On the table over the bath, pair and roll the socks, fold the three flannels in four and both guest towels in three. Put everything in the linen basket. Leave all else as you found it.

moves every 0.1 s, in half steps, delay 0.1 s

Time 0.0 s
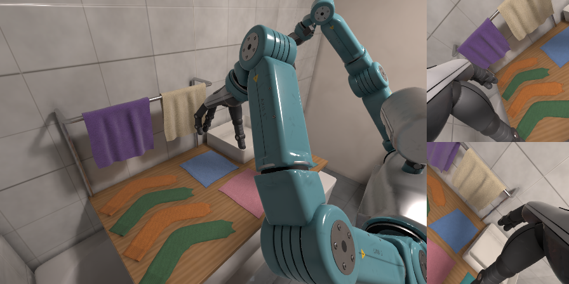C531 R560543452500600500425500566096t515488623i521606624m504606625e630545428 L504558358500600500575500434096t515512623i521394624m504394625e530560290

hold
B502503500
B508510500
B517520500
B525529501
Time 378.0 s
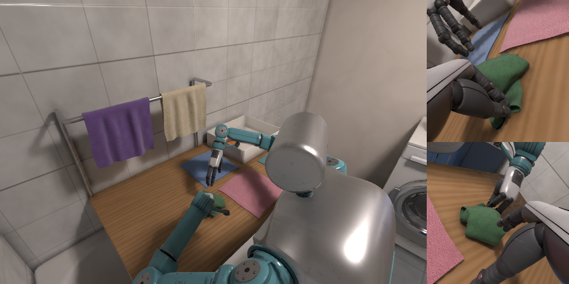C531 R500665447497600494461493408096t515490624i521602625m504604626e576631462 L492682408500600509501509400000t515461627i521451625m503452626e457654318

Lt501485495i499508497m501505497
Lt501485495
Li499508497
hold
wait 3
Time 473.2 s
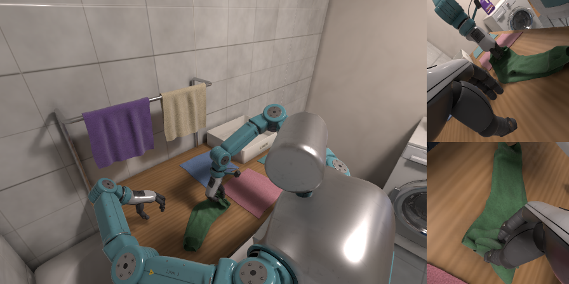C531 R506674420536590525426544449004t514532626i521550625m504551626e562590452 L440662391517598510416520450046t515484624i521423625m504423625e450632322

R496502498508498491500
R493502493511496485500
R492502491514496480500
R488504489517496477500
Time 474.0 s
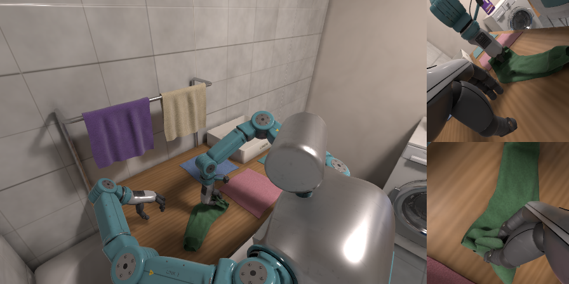C531 R502675418555572542443570457004t514532626i521550625m504551625e544596440 L440662391517598510416520450046t515484624i521423625m504423625e450632322

R483512483518494478500e452534449
R482514486518494481500e460542455
R485514486515496484500e464548460
R488512489511498488500e473538467
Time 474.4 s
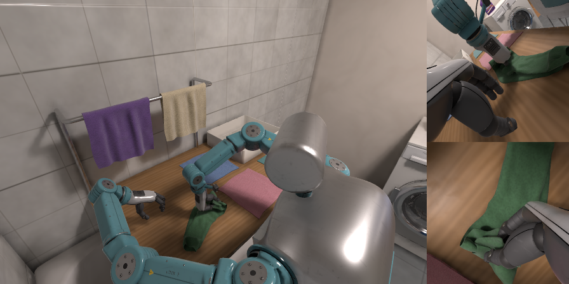C531 R499677415564556552456583465003t514532626i521550625m504551625e535605430 L440662391517598510416520450046t515484624i521423625m504423625e450632322

R491510492508498491500e483526475
R496504496
hold
hold
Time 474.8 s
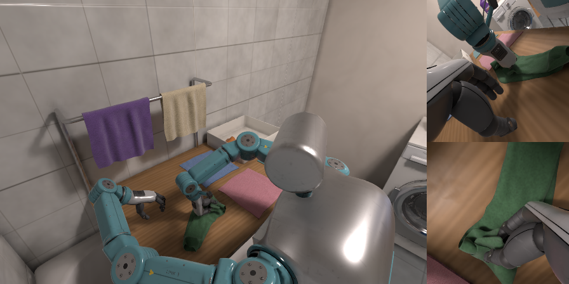C531 R498678414567550555461586468003t514532626i521550625m504551625e533608426 L440662391517598510416520450046t515484624i521423625m504423625e450633322

hold
R497500500492500509500m500497499e513504523
R496498498483500520500t501507498i500501500m500504500
R496496498479500524500t501494499i501516502m500515501e532502554
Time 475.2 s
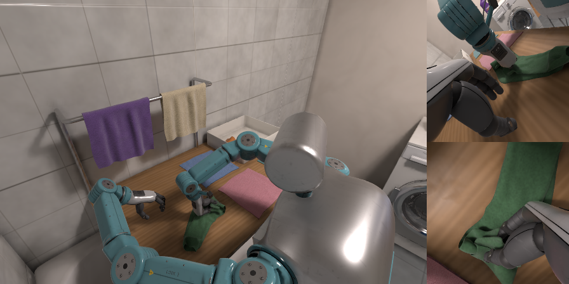C531 R497678413564555553457583465004t514532626i521550625m504551626e535608431 L439662391517598510416520450046t515484624i521423625m504423625e450632322

R496496498479500524500t501485499i500525500m500519500
R496496498480500523500t501483499i500522499m500520499
R496496498480500523500m500514499
R495498497479500524500t500496500m500511500
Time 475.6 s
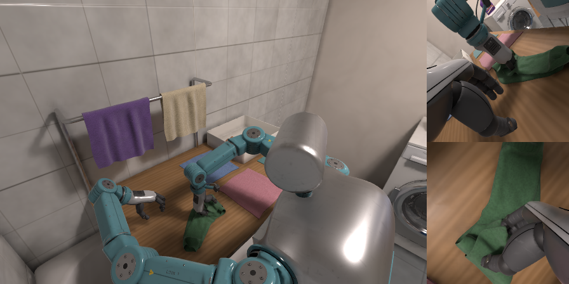C531 R496678413552573544444568453040t515519624i521574626m504572625e543609441 L440662391517598510416520450046t515484624i521423625m504423625e450632322

R495498497479500524500m500507500
R496496498479500524500m500505500
R497496497479500524500
R497500497480500523500m500499500e542508535
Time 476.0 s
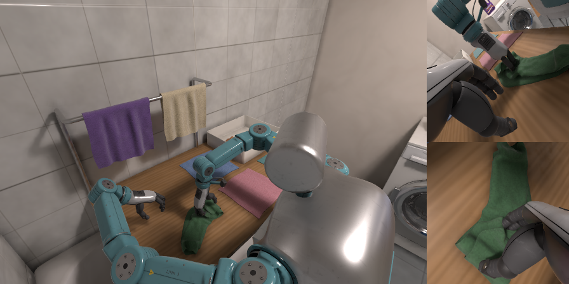C531 R494678411537588531433548444047t515516625i521577625m504581625e552611450 L440662391517598510416520450046t515484624i521423625m504423625e450632322

R496500496480500523500m500497500
R495500497480500523500
R496500498479500524500
R497500497479500524500m500499500
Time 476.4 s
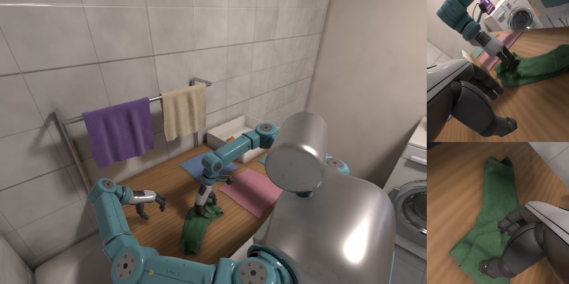C531 R492678410521596518426527438046t515516625i521577625m504578625e560614456 L440662391517598510416520450046t515484624i521423625m504423625e450632322

R497500497480500523500
R497500497488500513500
hold
hold
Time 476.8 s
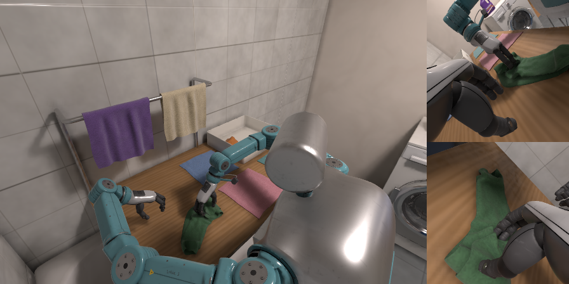C531 R491678409508599507424510436046t515516625i521577625m504578625e566618459 L440662391517598510416520450046t515484624i521423625m504423625e450632322

hold
hold
hold
R500490500496500504500
R501478501491500511500
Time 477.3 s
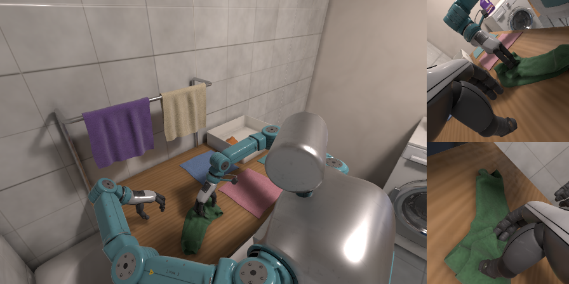C531 R491677409507600506424509436046t515516625i521577625m504578625e566618460 L439662391517598510416520450046t515484624i521423625m504423625e450632322

R503470503486502518500
R507470505482500522500
R518478514480500523500
R528488526482500522500e574518523
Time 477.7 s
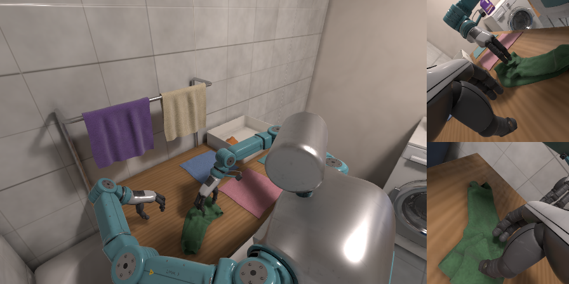C531 R493671410492599494423490437046t515516625i521577625m504578625e577621464 L439662391517598510416520450046t515484624i521423625m504423625e450632322

R536496532485500516500
R541500533488500513500
R538500530491500511500
R531500526493500507500
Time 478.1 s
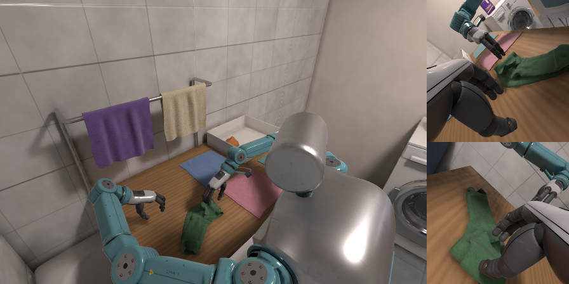C531 R500671416481597485425475438046t515516625i521577625m504578625e592625467 L440662391517598510416520450046t515484624i521423625m504423625e450632322

R523502520496500504500
R516500515497500503500
R509500508
hold
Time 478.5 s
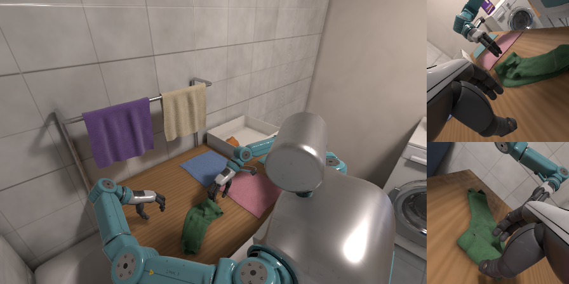C531 R504671420478596482426472439046t515516625i521577625m504578625e598626467 L440662391517598510416520450046t515484624i521423625m504423625e450632322

hold
R493500495501500499500t500497500i500503500m500503500
R486502491503502497500t500492500i500508500m500508500
R480504483505502493500
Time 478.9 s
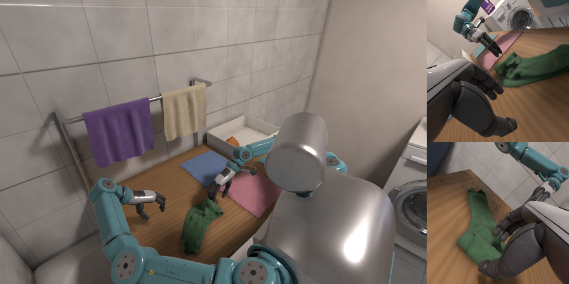C531 R503671419479596483425473439052t515513625i521581625m504581625e596626467 L440662391517598510416520450046t515484624i521423625m504423625e450632322

R477506480506504492500
R474510480508506491500
R477518483509506489500e452482495
R487526488508504491500
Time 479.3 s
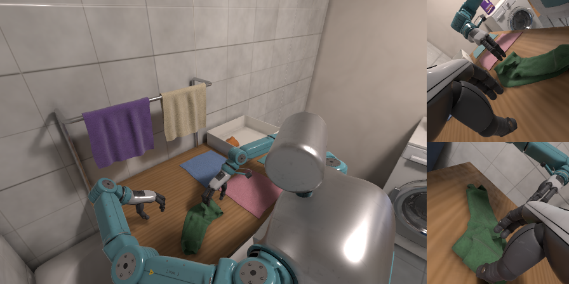C531 R498673415486598489422482441061t515509625i521585625m504585625e587623466 L440662391517598510416520450046t515484624i521423625m504423625e450632322

R496532496
R503532500503500497500
R501528501
R501520501501500499500
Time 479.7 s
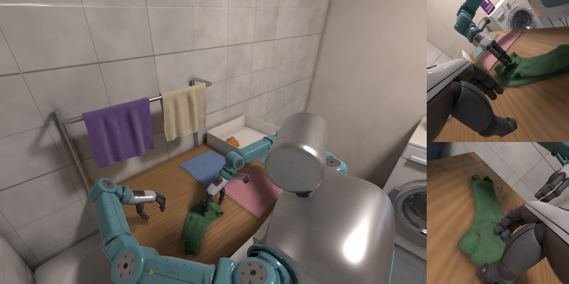C531 R498680415489599492421486441061t515509625i521585625m504585625e584625466 L440662391517598510416520450046t515484624i521423625m504423625e450632322

R501514501
R501508501
hold
hold
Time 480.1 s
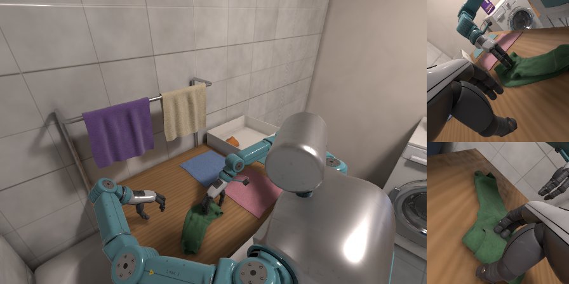C531 R498682415489599492421487441061t515509625i521585625m504585625e584626465 L440662391517598510416520450046t515484624i521423625m504423625e450632322

R501502501t500507500i500494500m500495501
R504502502499500501500t500513500i500489500m500489501
R504502502497500503500t500513500i500488500m500488500
R503502503497500503500t500502500i500499500m500499500
R503500503497500503500t500505499i500496499m500498499
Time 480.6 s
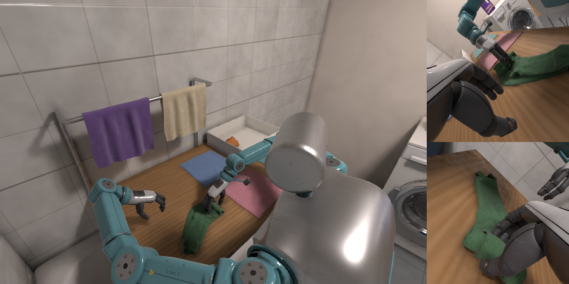C531 R498682415488599491421485441040t515520625i521575625m504576626e586626466 L440662391517598510416520450046t515484624i521423625m504423625e450632322

R503500503498500504500t500507498i500494499m500497499
R503500503498500504500
R503500503497500503500t500505500m500497500
R504500502497500503500t500503500i500497500m500497500
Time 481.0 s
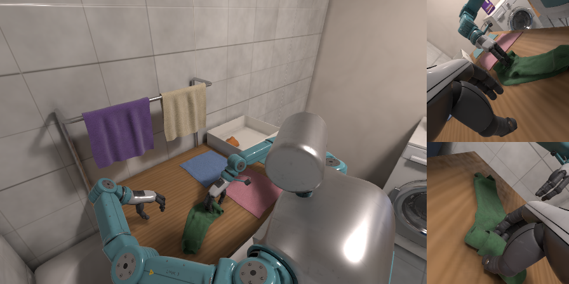C531 R499682416486598489421482441030t515526623i521569625m504573625e588627466 L440662391517598510416520450046t515484624i521423625m504423625e450632322

Rt500503500
R503502500497500503500t500503500i500497500m500497500
R503502503t500501500i500499500
R503500503499500501500t500499500
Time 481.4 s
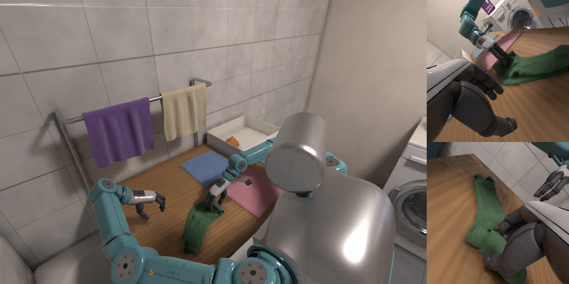C531 R500682416484598487422479442024t516529623i521567625m504570625e590628466 L440662391517598510416520450046t515484624i521423625m504423625e450632322

Rm500498500
Rm500499500
Rt500498501
Rt500500501
R501500501498500504500t500504500i500497500m500498500
R503500503495500507500t500506499i500496500
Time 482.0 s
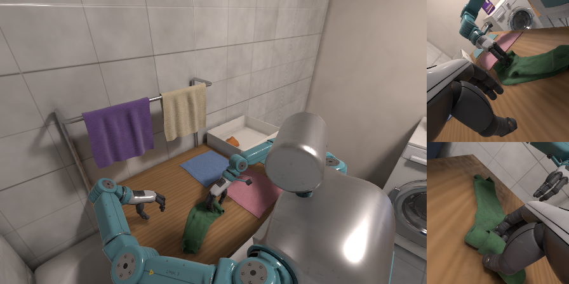C531 R500682416482598487422478442024t515528624i521566625m504569625e591628466 L439662391517598510416520450046t515484624i521423625m504423625e450632322

R503502503494500508500t500506499m500497500
R504502502495500507500t500505499i500497499m500497499
R505502503495502507500i500497499m500497499
R504500504494500508500
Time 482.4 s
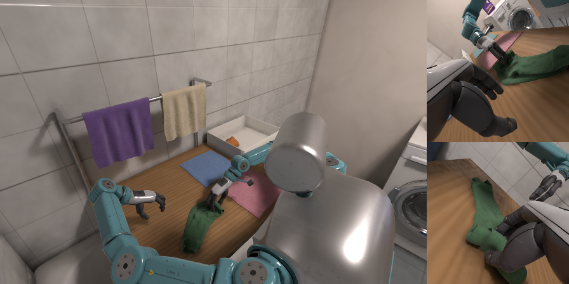C531 R500682417477596483423472443015t515534623i521562624m504566624e594630466 L440662391517598510416520450046t515484624i521423625m504423625e450632322

R503500503494500508500m500498500
R503502503495500507500t500502500i500498500
R504502502495500507500
R503500503494500508500i500498500m500498500
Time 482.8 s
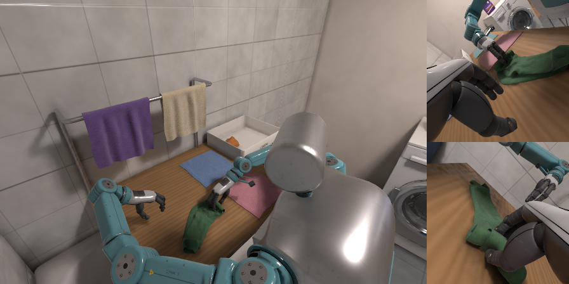C531 R501682417472594479425465444013t515535623i521561624m504564625e598633466 L440662391517598510416520450046t515484624i521423625m504423625e450632322

R503502503493500507500t500502500i500497500
R504502504494500505500m500498500
R503500503497500505500t500503499i499497499m500498500
Rt500504499i499497499m500497500
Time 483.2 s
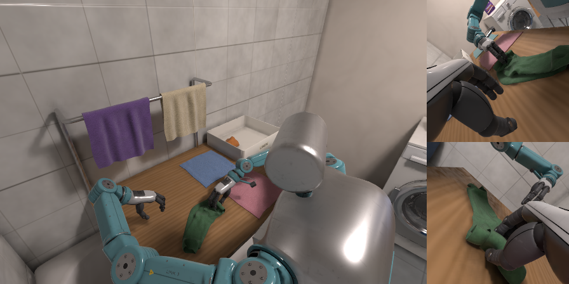C531 R501682418467591476427459446011t515536623i521560625m504563625e600635465 L440662391517598510416520450046t515484624i521423625m504423625e450632322

R500500500500500500500i500497499
hold
Ri500496499
Rm500498499
hold
R501500499501500499500
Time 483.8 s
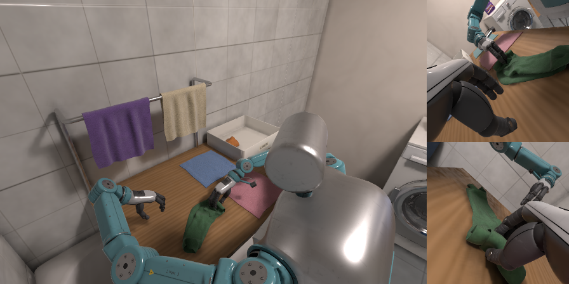C531 R501682418467591476427459446009t515536623i521559624m504561625e600635465 L440662391517598510416520450046t515484624i521423625m504423625e450632322

R500496497503500495500
R500492500508498488500
R500488500514498482500e471460507
R500486500517498480500t500504499e466454507
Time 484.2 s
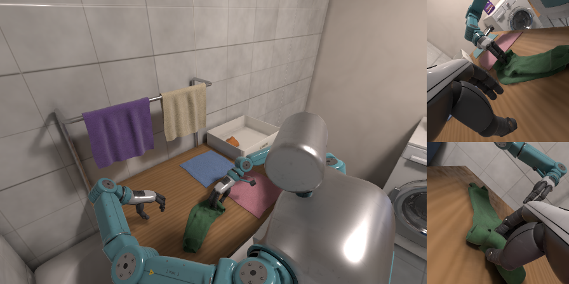C531 R502681418475595481424468443008t515536623i521559624m504561625e597631466 L440662391517598510416520450046t515484624i521423625m504423625e450632322

R497486500518498476500
R496488498520498474500
R496488498520496474500
R496490496521496476500
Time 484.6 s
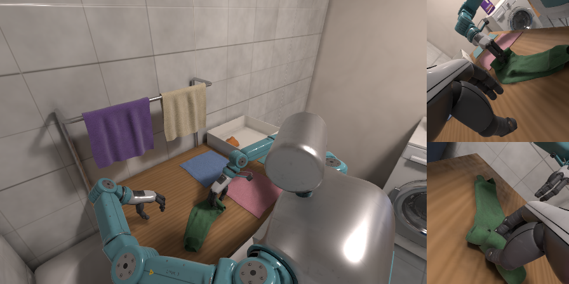C531 R502678418493600494422491438008t515536623i521559624m504560624e587622466 L440662391517598510416520450046t515484624i521423625m504423625e450632322

R496490496521496476500
R493490495521498476500
R493492495521498476500
R495494494521496476500
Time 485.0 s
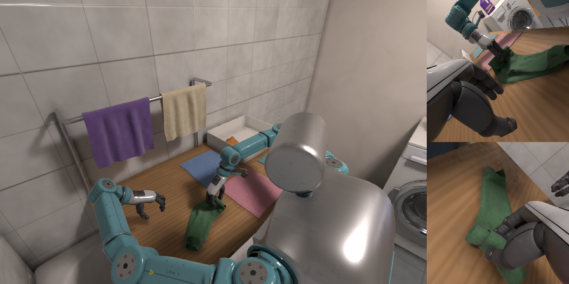C531 R501676418511599510424515437008t515536623i521559624m504560624e575616464 L440662391517598510416520450046t515484624i521423625m504423625e450632322

R495496494520496474500e439468474
R493498493521496476500e442466471
R493500493520496477500
R493502493520496477500
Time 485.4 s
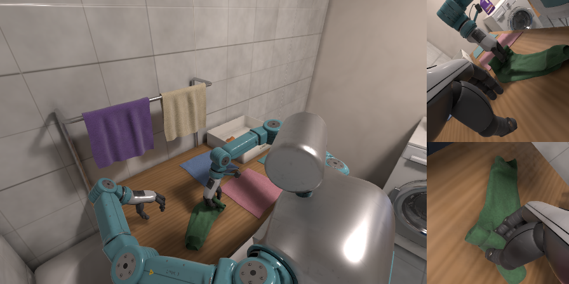C531 R501676417528593525430537439008t515536623i521559624m504560624e563610458 L440662391517598510416520450046t515484624i521423625m504423625e450632322

R492502491523496477500
R491500490523496477500
R491502490523496477500
R491504492523496477500
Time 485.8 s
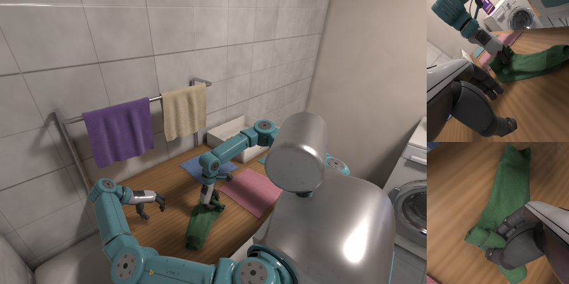C531 R500676415543581540440558445008t515536623i521558624m504560624e551607449 L440662391517598510416520450046t515484624i521423625m504423625e450632322

R491504492523496477500
R492504491523496477500
R491504490523494477500
R491506490523494477500
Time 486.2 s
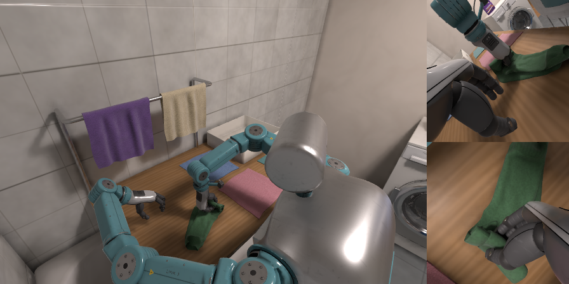C531 R498676414554565554454576454008t515536623i521558624m504560624e540607437 L440662391517598510416520450046t515484624i521423625m504423625e450632322

R491508490522494480500e459528445
R491508490522492480500e466538447
R493508490521494481500e470538449
R493508490518494484500e477534453
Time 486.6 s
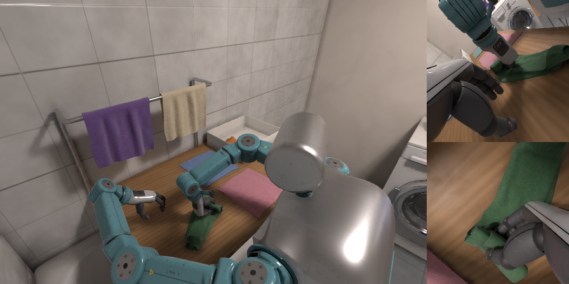C531 R497677413560547565468588466008t515536623i521558624m504560624e532614426 L440662391517598510416520450046t515484624i521423625m504423625e450632322

R495508494513496488500e481530464
R496506496509496492500e489520475
R499504499504498496500
Rt501505499
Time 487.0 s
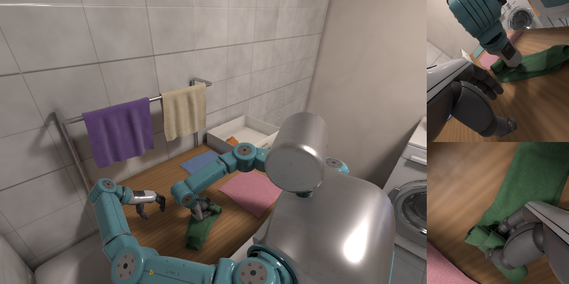C531 R496677412561538569475592471007t515536623i521558624m504558624e530618420 L440662391517598510416520450046t515484624i521423625m504423625e450632322

Ri500497500
Rm500501501
R500502500499500501500t500504499
R501500501490500509500t500497500i500504500m500507501e513506529
R501496501478500517500t500485501i500515501m500516501
R500494500473500521500t500479501i500521501m500518501
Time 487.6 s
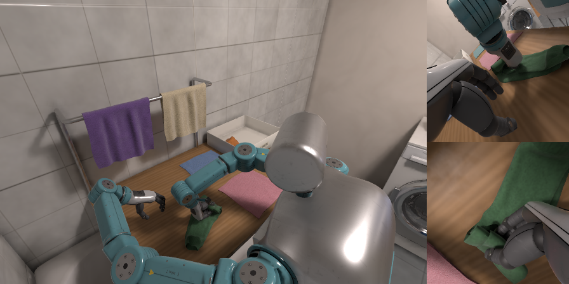C531 R496677412559544567471590467012t515534624i521560625m504561625e532619426 L439662391517598510416520450046t515484624i521423625m504423625e450632322

R499494499475500523500t500482500i500517500m500518500
R497494497475500523500m500516500
R496496498473500521500i500506500m500514500
R496498498473500521500i500505500m500511500
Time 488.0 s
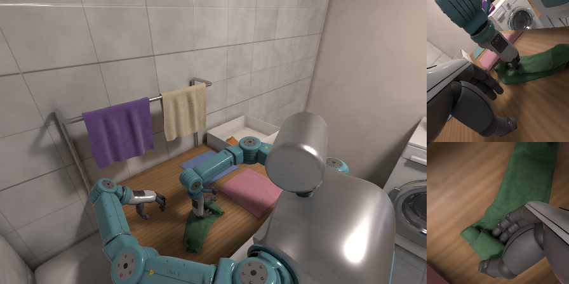C531 R495676411550565557457576451049t515514624i521578625m504578624e539618437 L440662391517598510416520450046t515484624i521423625m504423625e450632322

R496498496472500523500m500509500
R496498496472500523500m500507501
R496498496475502523500
R496498496475502523500m500502501
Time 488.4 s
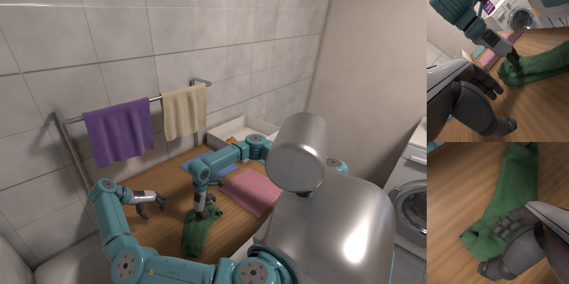C531 R493676410537582543446557438055t515513624i521582625m504586625e547621446 L440662391517598510416520450046t515484624i521423625m504423625e450632322

R495498494473500521500i500499500m500500501
R495498494473500521500i500498500m500498501
R493500493475500523500m500495500
R491502490473500524500m500495499
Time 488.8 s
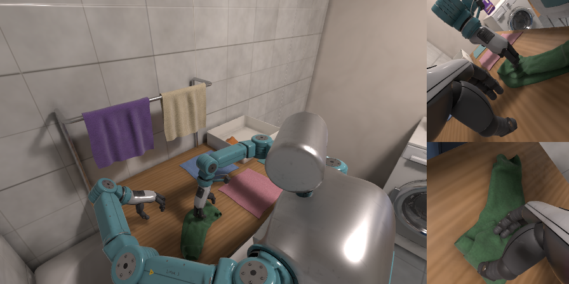C531 R492676408523594526438534430055t515513624i521581625m504585626e555626452 L440662391517598510416520450046t515484624i521423625m504423625e450632322

R491502490476500521500
R495502494487500512500m500498500
hold
hold
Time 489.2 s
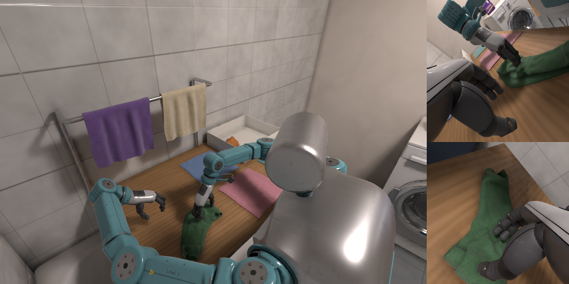C531 R490677405511599513435517426052t515513624i521581625m504581625e560630455 L440662391517598510416520450046t515484624i521423625m504423625e450632322

hold
hold
R500498500499500501500
R499490499494500503500
R499478499491500505500
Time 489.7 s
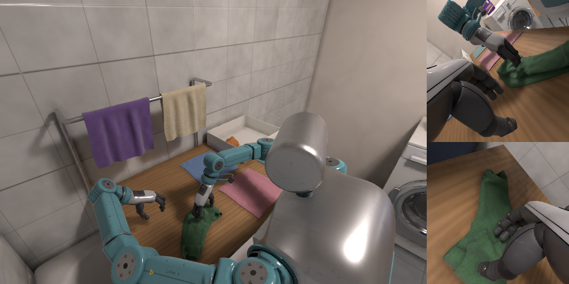C531 R490676405510599511435515426052t515513624i521581625m504580625e560631455 L440662391517598510416520450046t515484624i521423625m504423625e450632322

R500466500487500512500
R503464503481500517500
R509474510475498520500
R516486518473496521500
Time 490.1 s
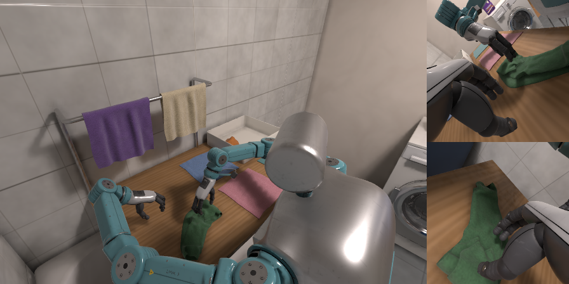C531 R490669405499600498434497425052t515513624i521580625m504580625e567633458 L440662391517598510416520450046t515484624i521423625m504423625e450632322

R527494530475496523500
R533498540478498520500
R533500540481498515500
R529500533485498511500
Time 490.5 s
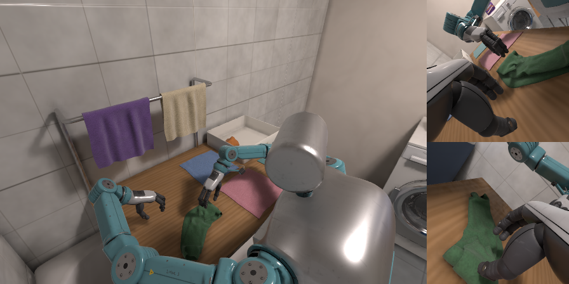C531 R496668412484597481438475426052t515513624i521580625m504580625e583640462 L440662391517598510416520450046t515484624i521423625m504423625e450632322

R521500524491498508500
R515502516494500505500e525502504
R507502507
R501500504
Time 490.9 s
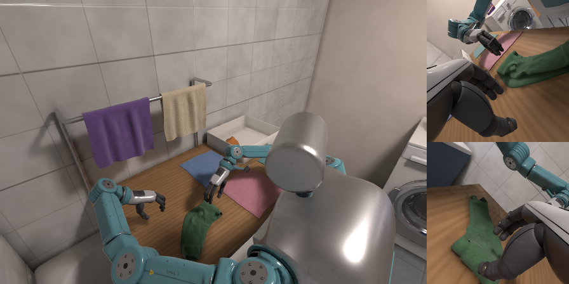C531 R499668416480595476439469427052t515513624i521580625m504580625e589641463 L440662391517598510416520450046t515484624i521423625m504423625e450632322

hold
R500500500
Rt500497500i500503500m500503500
R497506497503502497500t500493500i500507500m500507500
R493514495506504495500
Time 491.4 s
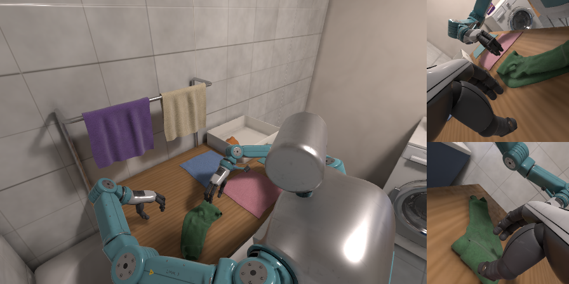C531 R499668416480595477439469427055t515512624i521582625m504582625e589641463 L440662391517598510416520450046t515484624i521423625m504423625e450632322

R491522492509508492500
R491528492512512489500
R493530493512512489500
R495532494510512491500
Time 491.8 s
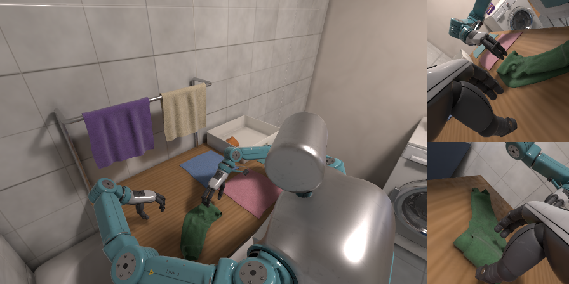C531 R497674415486598485433479429065t515507624i521587625m504587625e586640462 L440662391517598510416520450046t515484624i521423625m504423625e450632322

R497532497507510493500
R500532497506506495500
R501524499
R500516500501502499500
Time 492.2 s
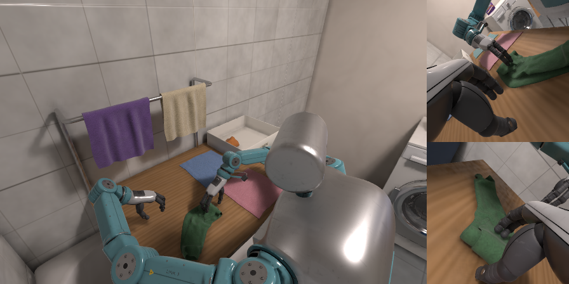C531 R497680414490599490428486432066t515507624i521587625m504587625e585642462 L440662391517598510416520450046t515484624i521423625m504423625e450632322

hold
hold
hold
R501500501t500507500i500494500m500494500
R504500504499500501500t500513500i500489500m500489500
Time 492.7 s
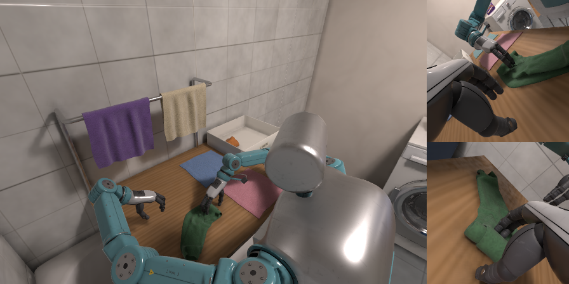C531 R497682414490599491427486433065t515507624i521587625m504587625e585642462 L440662391517598510416520450046t515484624i521423625m504423625e450632322

R505500506497500503500t500512500i500488500m500488500
R505502506496500504500t500503500i500499500m500499500
R505502503t500506499i500497499m500499499
R505500503497500503500t500502500i500497500m500497500
